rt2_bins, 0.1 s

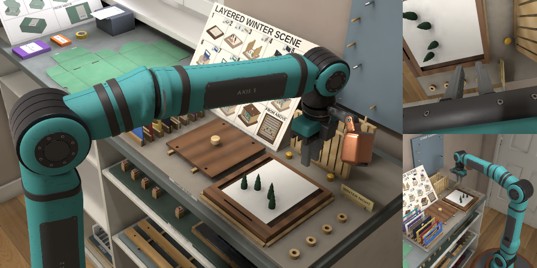R 662 1 137, 0 0 -100, 96 29 0, 21. Base. Camera 61 -754 875, 33 74 -58, 91 -40 -1

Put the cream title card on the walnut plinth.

0 143 120 119 128 128 128 205 128 128 128
